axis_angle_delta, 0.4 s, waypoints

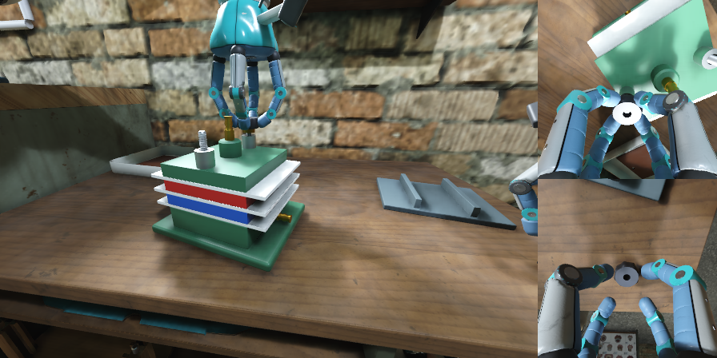R 375 -247 46, 0 1 -100, -66 -75 -1, 42, tips 0 -28 123, 28 0 123, 0 28 123, -28 0 123. L 459 98 140, 0 0 -100, -100 -3 0, 23, tips 0 18 123, 19 0 121, 0 -18 122, -18 0 122. Base. Head 10 22. Camera 171 16 170, 91 16 -37, 18 -98 0

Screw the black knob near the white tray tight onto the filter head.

right position: 0.0 0.0 0.0; thumb: 0.0 -0.1 0.0; index: 0.1 0.0 0.0; middle: 0.0 0.0 0.0; ring: -0.1 0.0 0.0
left position: 0.0 -0.1 0.0; rotation: 0.00 0.01 -1.00 41.9; gripper: 2.5; thumb: 0.0 0.2 0.0; index: 0.2 0.0 0.0; middle: 0.0 -0.2 0.0; ring: -0.2 0.0 0.0
